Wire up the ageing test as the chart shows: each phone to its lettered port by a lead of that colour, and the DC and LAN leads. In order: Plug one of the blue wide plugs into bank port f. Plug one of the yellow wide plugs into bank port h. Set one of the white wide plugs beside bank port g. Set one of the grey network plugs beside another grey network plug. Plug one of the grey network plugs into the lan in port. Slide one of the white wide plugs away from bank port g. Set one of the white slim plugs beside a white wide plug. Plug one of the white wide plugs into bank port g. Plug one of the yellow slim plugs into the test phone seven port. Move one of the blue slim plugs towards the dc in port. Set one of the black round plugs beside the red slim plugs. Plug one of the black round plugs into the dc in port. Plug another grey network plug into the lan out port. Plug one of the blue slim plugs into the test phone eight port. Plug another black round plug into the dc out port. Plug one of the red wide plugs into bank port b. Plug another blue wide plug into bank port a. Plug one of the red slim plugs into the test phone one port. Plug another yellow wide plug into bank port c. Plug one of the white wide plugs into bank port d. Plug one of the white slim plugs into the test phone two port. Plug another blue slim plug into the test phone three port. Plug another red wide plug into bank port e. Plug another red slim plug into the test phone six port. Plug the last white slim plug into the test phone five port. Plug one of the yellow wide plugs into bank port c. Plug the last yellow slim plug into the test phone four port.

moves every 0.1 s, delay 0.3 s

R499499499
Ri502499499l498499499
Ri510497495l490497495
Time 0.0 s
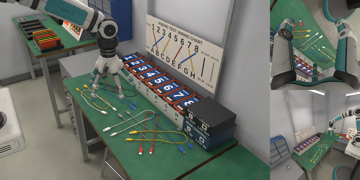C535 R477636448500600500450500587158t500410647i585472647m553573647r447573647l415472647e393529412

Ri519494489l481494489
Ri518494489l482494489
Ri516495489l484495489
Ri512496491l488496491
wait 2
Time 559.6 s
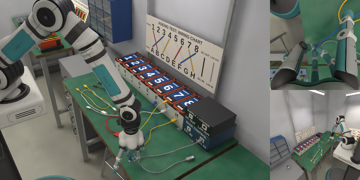C535 R495702419500600500592500460002t500492644i600468640m507507645r494508645l405469643e441556434

R518499495499466501500t500511493m493492494r506491494l504501502
R518499495500465500500t500512491m492491492r507490492l504501502
R517499495500465500500t500513491m491490492r508489492l504501502
R518498496500466500500
R518499502500466500500
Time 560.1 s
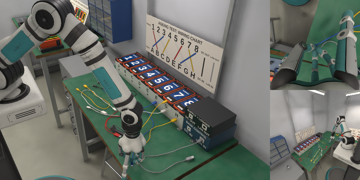C535 R499702414500600500600500504002t500492644i600468640m507507645r494508645l408470644e441557431

R518499507500465499500
R518500511500465499500
R519500513500465499500
R519501514500465500500
R518501514500465500500
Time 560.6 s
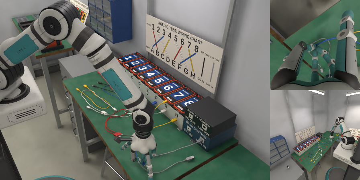C535 R509702415500600500577500564002t500492644i600468640m507507645r494508645l411471645e445561431

R516501516500465500500
R513501519500465499500
R511501521500465499500
R508503522500465500500
R507503523500465500500
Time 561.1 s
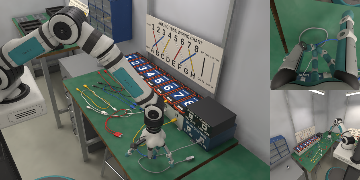C535 R519703423500600500521500598002t500492644i600468640m507507645r494508645l411471645e449567435

R507503523500466500500
R506504524500469500500
R504506524501472500500
R503508525501476499500
R502509525500480499500
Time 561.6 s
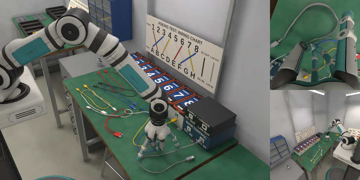C535 R525705435500600499458500591002t500492644i600468640m507507645r494508645l411471645e452570441

R502509525500483500500
R503508522500486500500
R504506517500491500500t500508495i499500500m494494495r505493495
R505504512
R503502506501499499500
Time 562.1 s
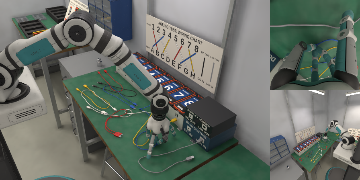C535 R527710449500600500426500567002t500492644i600468640m507507645r494508645l411471645e455574448

R501501502t500509494i496501502r505493494
R500501501t500511493i495502503m493492494r506492494
Rt500513491i495502503m492491492r507490492
Rt500514491i496501502m491490492r508490492
hold
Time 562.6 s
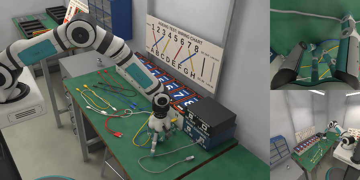C535 R528711453500600500422500562002t500492644i597469641m507507645r494508645l411471645e456577451

R499501500500500500500t500513491m491491492l499500500
Rt500508494i505498497m494495495r504494495l494498497
Rt500497499i513496492m500503499r499502499l487496492
Rt500489502i515495490m504508502r495507502l481494487
R499501500t500488504i512496491m505509503r495508503l484495489
Rt500488504i510497491r496506502l489497491
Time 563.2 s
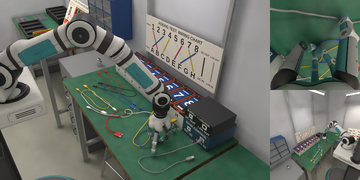C535 R529711453500600500421500562002t500492644i595469643m507507644r494508644l408470644e456577451

R499500499t500491503i507498494l494498495
R499496499t500493502m501502500r498502500
R499492498m501502500l496499497
R499486498t500498500m502503500r498503500l498500498
R498482498t500502499
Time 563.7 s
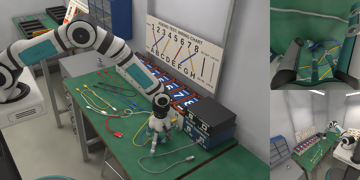C535 R529712453500600500421500562024t500478647i612464629m511515647r489516646l390464631e456577451

R495481503500502500500t500501499m502503500r498503500
R489483511500505501500l498499497
R481485524500509501500
R474488534499512501500
R470491539499514501500
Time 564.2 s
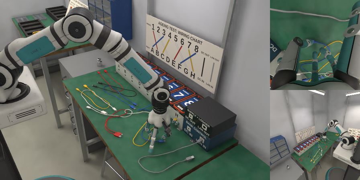C535 R527704454500600500423500564031t500476647i613463629m514519646r486519646l389464631e454572451

R469492541500515501500
R469493541500515502500l496499496
R469493541499515502500
R469494541499515502500
R469495541499515501500
